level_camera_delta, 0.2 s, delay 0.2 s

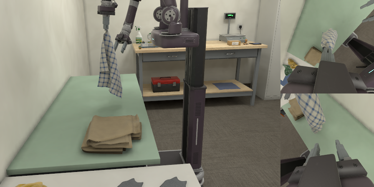R -164 279 1789, -32 74 -60, -91 -7 41, 55. L -213 101 1565, -10 99 1, 87 8 49, 3. Base. Camera 759, -1 32 95, 100 2 0

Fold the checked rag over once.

R503501485494497501500 L500500500503466499499 B500500500
